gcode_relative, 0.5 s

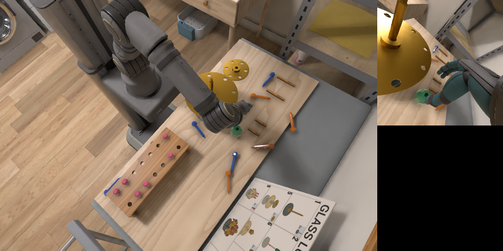R 461 68 132, -1 1 -100, 18 98 0, 56, tips 13 5 105, 20 74 105, 5 73 105. Base. Camera 573 -227 804, -30 24 -92, 77 64 -8

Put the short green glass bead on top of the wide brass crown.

G91 G1 X8.1 Y-2.3 Z-22.9 A0.1 B0.2 C0.1 S56.4
